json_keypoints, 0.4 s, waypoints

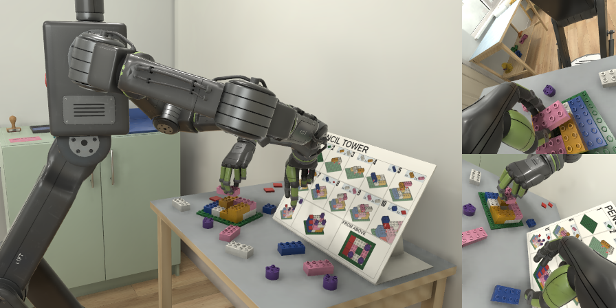R 500 -120 140, 0 0 -100, 27 96 0, 47, tips 15 16 124, 24 77 125, 7 78 125, -10 40 66, -22 39 60. L 402 113 92, 1 0 -100, 70 71 1, 25, tips 15 -27 124, 23 -67 126, 6 -67 125, -10 -41 57, -21 -41 52. Base. Camera 68 -1175 549, 24 94 -26, 97 -24 3
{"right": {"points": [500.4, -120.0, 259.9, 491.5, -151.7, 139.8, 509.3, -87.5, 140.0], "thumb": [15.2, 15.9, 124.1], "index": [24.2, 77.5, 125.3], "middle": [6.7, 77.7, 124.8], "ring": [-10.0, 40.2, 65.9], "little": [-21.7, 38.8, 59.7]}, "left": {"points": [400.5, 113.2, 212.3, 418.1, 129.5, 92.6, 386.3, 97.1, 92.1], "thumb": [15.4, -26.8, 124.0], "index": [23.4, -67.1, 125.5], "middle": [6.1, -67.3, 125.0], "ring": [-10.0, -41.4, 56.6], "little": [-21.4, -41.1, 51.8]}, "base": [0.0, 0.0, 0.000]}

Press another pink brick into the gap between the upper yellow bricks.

{"right": {"points": [500.5, -120.3, 259.9, 491.6, -152.0, 139.8, 509.3, -87.9, 140.0], "thumb": [15.4, 15.4, 124.1], "index": [24.2, 77.4, 125.3], "middle": [6.7, 77.6, 124.8], "little": [-21.5, 38.8, 59.8]}, "left": {"points": [378.4, 94.4, 199.0, 391.7, 103.6, 79.1, 367.3, 85.0, 78.9], "thumb": [19.3, -59.6, 110.2], "index": [21.8, -49.2, 120.0], "middle": [5.4, -50.4, 118.0], "ring": [-10.0, -43.4, 55.6], "little": [-21.4, -42.1, 50.8]}}
